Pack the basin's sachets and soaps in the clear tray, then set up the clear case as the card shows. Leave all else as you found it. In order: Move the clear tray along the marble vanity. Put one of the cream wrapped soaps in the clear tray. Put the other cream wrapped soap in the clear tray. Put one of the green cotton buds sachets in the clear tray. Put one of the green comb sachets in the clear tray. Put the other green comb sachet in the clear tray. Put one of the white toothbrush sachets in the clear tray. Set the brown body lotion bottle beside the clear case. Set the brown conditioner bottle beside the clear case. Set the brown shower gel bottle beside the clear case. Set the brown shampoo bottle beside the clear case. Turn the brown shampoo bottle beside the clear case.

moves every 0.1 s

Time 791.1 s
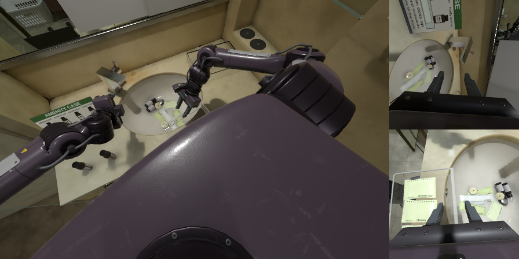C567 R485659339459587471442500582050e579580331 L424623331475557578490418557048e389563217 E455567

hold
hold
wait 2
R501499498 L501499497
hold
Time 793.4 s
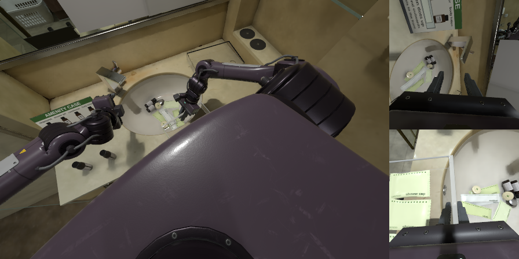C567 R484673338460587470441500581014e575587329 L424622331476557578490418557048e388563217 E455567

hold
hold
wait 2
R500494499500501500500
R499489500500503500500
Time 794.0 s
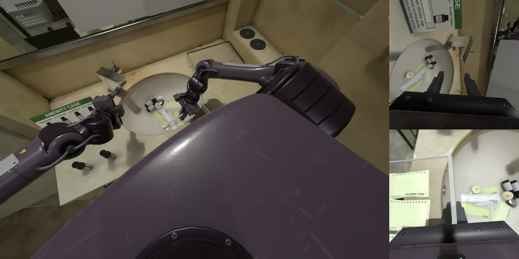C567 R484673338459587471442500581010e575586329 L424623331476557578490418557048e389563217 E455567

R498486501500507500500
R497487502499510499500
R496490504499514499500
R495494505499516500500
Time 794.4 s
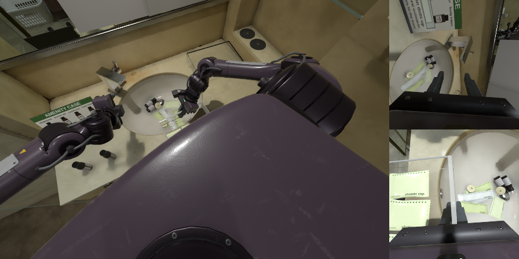C567 R482668340455587478456500590010e579584328 L424622331476557578490418557048e388563217 E455567

R495497505499517500500e504505493
R495497505499518499500
R495497505499518499500
R494496505499518500500
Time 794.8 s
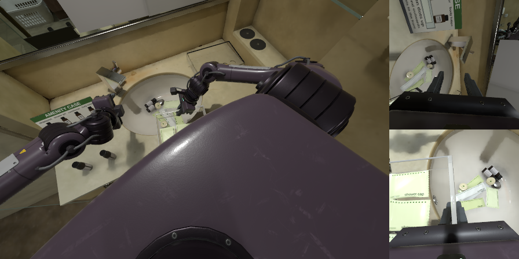C567 R479668343451587491482500598010e581585325 L424622331476557578490418557048e388563217 E455567

R495497505499518500500
R496497505499518500500
R496497505499518500500
R496497505499518500500
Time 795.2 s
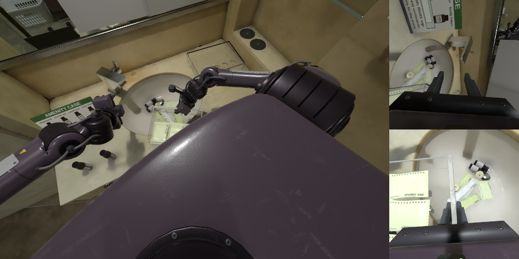C567 R477667346451587506512500599010e582587323 L424623331476557578490418557048e388563217 E455567

R495497505499518500500
R496497505499518500500
R496497505499518500500
R496497505500518500500e494515490
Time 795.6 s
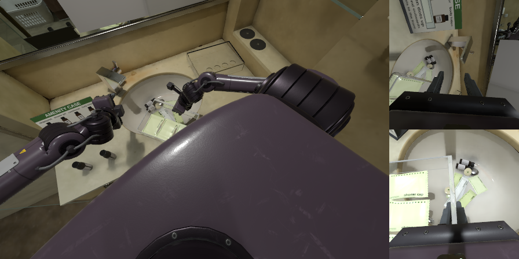C567 R475667350455587520540500592010e581591320 L424623331476557578490418557048e389563217 E455567

R496497504500518501500
R497497504499518501500
R497497505499518501500
R496497505499518501500
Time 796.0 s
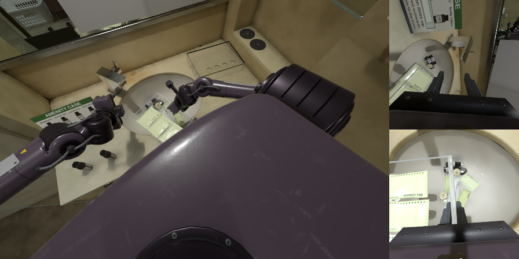C567 R474667353462587533565499576010e578597316 L424623331476557578490418557048e389564217 E455567

R496497504499518501500
R498497503499518500500
R503497500499517500500e492512491
R507497498500516501500
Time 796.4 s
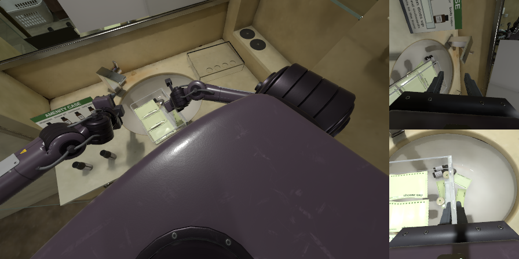C567 R473666354474587541584499555010e573603313 L424623331476557578490418557048e389564217 E455567

R507498498500510501500
hold
hold
R499498498500500502500
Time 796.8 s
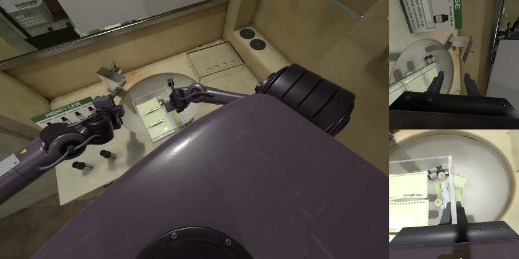C567 R475666354477587544588499547010e573603312 L424623331476557578490418557048e389564217 E455567

hold
hold
hold
hold
R513498494499508501500e505501493
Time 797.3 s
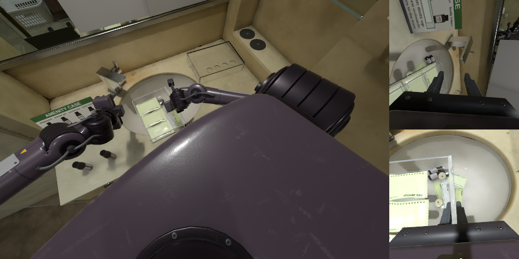C567 R475666354477587544588500547010e574603313 L424623331476557578490418557048e389564217 E455567

R526498489499516501500e513498490
R533498485500519501500e518493492
R536498483500519501500e519489494
R537499483500518501500e519487494
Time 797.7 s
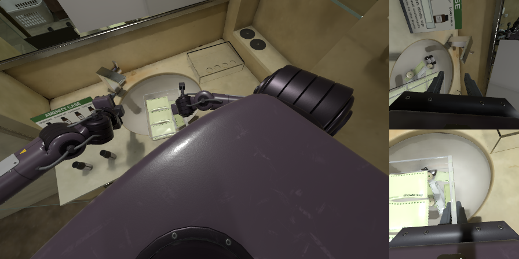C567 R489666349489587549598501521010e582599310 L424623331476557578490418557048e389563217 E455567

R537499483500518500500e517487495
R537499482500518500500e516487496
R536499483500518501500e515486496
R537499483499518501500e516488494
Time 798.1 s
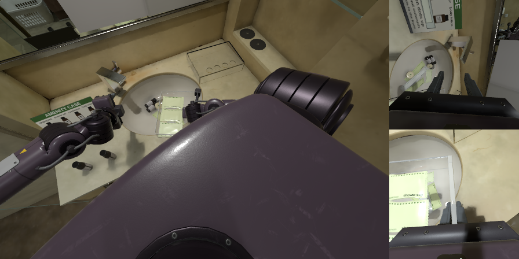C567 R505666342503587550600501492010e590592309 L424623331476557578490418557048e389563217 E455567

R537499485500518500500e514489492
R537500491500518500500e516493486
R537500497500518501500e516497478
R536500506500519501500e514502468
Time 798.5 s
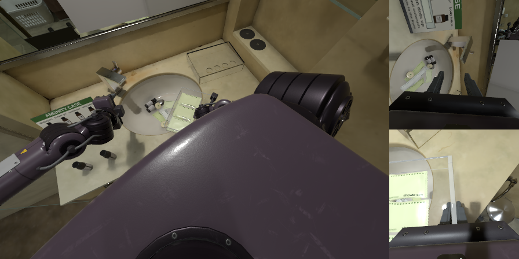C567 R522667339517587546594501465010e596588302 L424623331476557578490418557048e388564217 E455567

R537501514500519500500e510508461
R538502518500519500500e504513459
R537501520501518500500e497515462
R537501521501518501500e492518466
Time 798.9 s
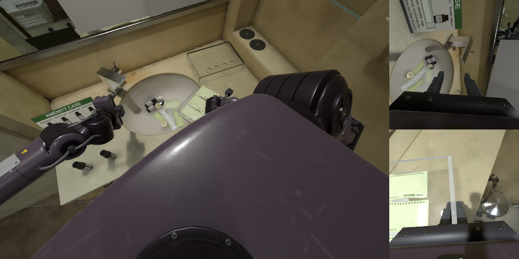C567 R539668346530587539579499439010e597594283 L424623331476557578490418557048e388564217 E455567

R537501521501518501500e487520471
R537501521500519500500e483520477
R536501521501519500500e482519486
R534501520501517501500
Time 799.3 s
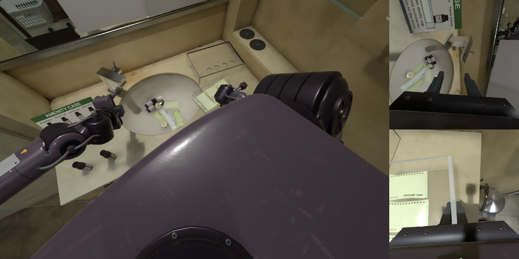C567 R556670356541587528558499418010e589603271 L423623331476557578490418557048e388564217 E455567

R531501520501515501500
R523501519502513500500
R514501519502509500500
R504501517501505501500
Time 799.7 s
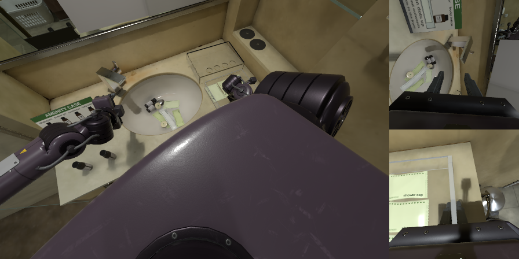C567 R567672365545587519540499409010e581609274 L423623331476557578490418557048e388564217 E455567

R498500513
R497498507502500500500
hold
hold
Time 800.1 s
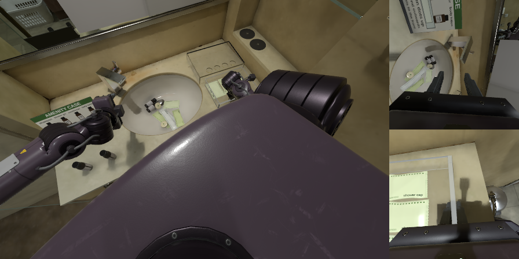C567 R566672368546587518539499408010e580610277 L424623331476557578490418557048e388564217 E455567

R500498498502500501500
hold
R499498499502500500500
hold
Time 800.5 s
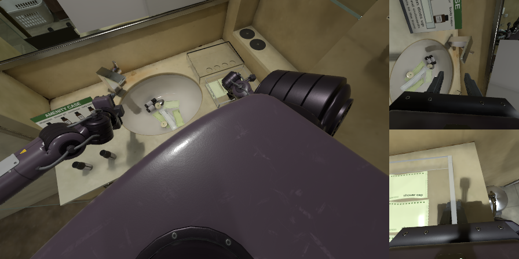C567 R566672368546587519539500408010e580610277 L423623331476557578490418557048e388564217 E455567

hold
R499498501
R498497504502500500500
R496497506
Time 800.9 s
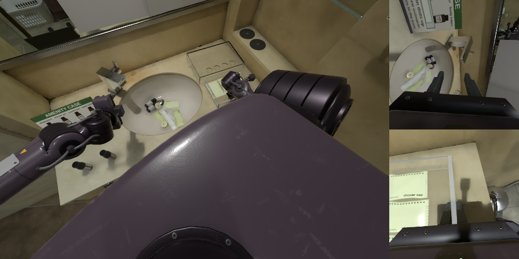C567 R566672369546587519539500408010e580610278 L423623331476557578490418557048e388564217 E455567

R496498507
R496499506
R497500505502500501500
R497500504
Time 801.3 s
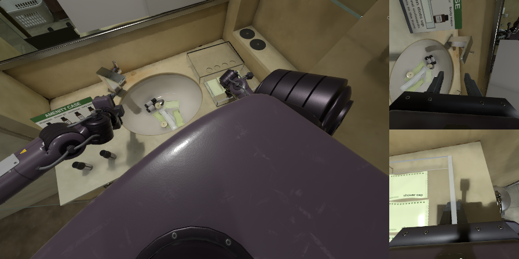C567 R565673372546587520539500408010e579610281 L424623331476557578490418557048e388563217 E455567

R498501503501500500526
R499501501
hold
hold
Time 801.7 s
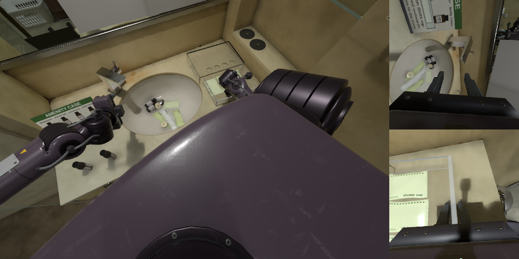C567 R564674374546586521539501408027e579610283 L423623331476557578490418557048e388564217 E455567

hold
hold
hold
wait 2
R499488498501499500500 L497501494498501504500
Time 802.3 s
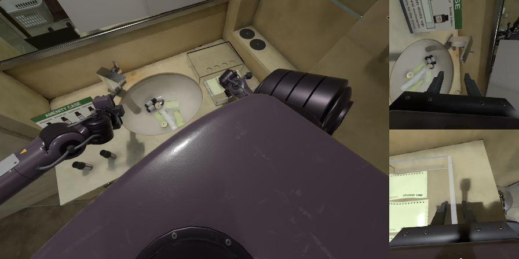C567 R564673374546586521539501408036e579610283 L423623331476558578490418557048e388564217 E455567

R497477496502499501500 L494502488496503508500
R492472492503498503500 L492502483494505510500
R486471487504497505500 L490502481493505512500
R480474482507495507500 L489504479492506514500
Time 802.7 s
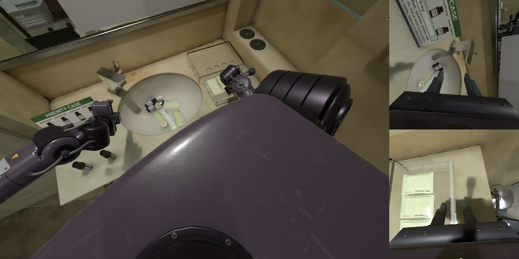C567 R560662371541587526542507409036e579610276 L420624325472560575506423564048e387561215 E455567

R474479479509493509500 L489504479491506515500
R470483476509493510500 L488503479491506515500
R468487473510492511500 L489504479491506515500
R466491473511492511500 L489504479491506515500e498490498
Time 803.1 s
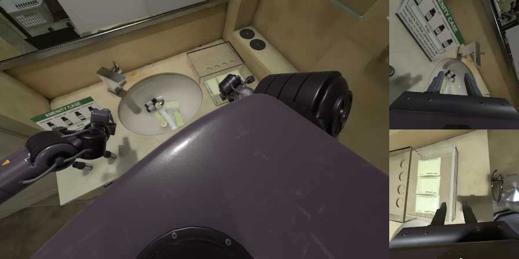C567 R547655361524587542549527417036e584605262 L415626316465563569529437572048e386557213 E455567

R466494473511492511500 L489504479491506515500e497488499
R466496473510492511500e546452527 L489503480492506514500
R467497473509492511500e535458544 L490503481492505513500
R468498474508492510500e522466561 L490504482492505513500
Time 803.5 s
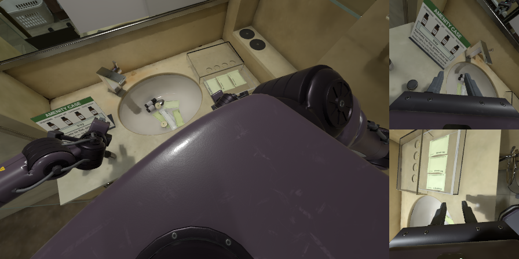C567 R530653348501581559552549431036e604584273 L410628306456563564550457576048e385552212 E455567

R471498475508493509500e506482561 L490503483493505512500
R473496476509494509500e494504534 L490503483493505512500
R472495473510493510500e488520499 L490503480492506513500
R469495470510493510500e489525480 L489502478492506514500
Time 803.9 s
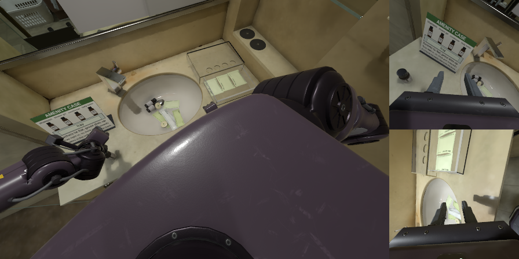C567 R519651338485573567551564442036e604583287 L406630299451562561561475575048e385548210 E455567

R468495470510493510500 L489502478492506514500
R470496474509493509500 L490503482492505513500
R475497479508494508500 L492503486494504511500
R482497485505496506500 L495502490496503508500
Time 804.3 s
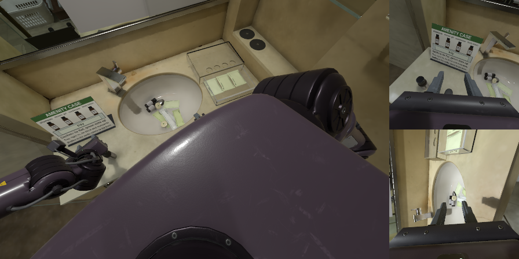C567 R506650327469560574547577457036e599591279 L401631292444558559570496571048e385543212 E455567

R492498492502498503500 L498500495
L500500498499500501500
hold
hold
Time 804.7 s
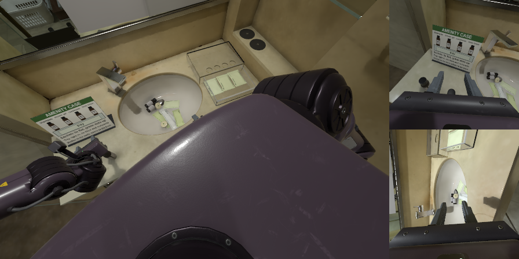C567 R504649325466557575545579459036e599592277 L401631291442557558571500570048e385542212 E455567

hold
hold
R501500500
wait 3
B500500497
